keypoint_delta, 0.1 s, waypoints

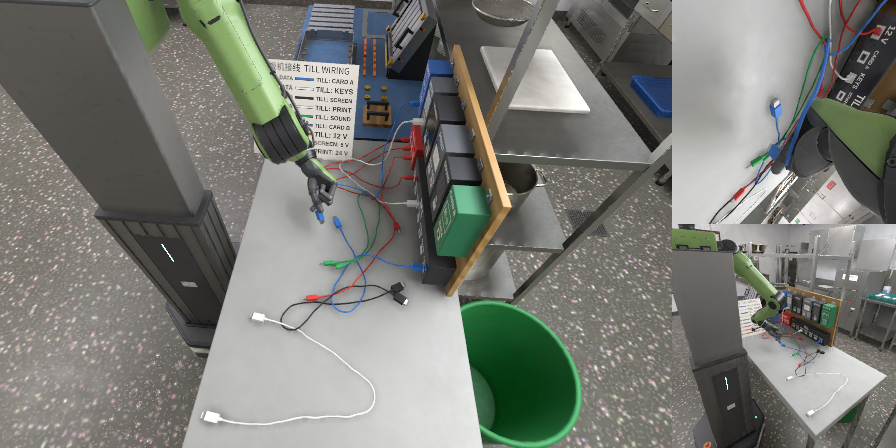R -31 730 603, -7 35 -93, 89 45 10, 0, tips 4 50 120, 21 31 116, 7 46 64, -10 43 56. Base. Camera 1628, 2 79 61, 100 -2 0

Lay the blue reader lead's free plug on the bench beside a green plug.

R486499472474519512476513506t512504500i499505503m500499501r500500500 B500500500
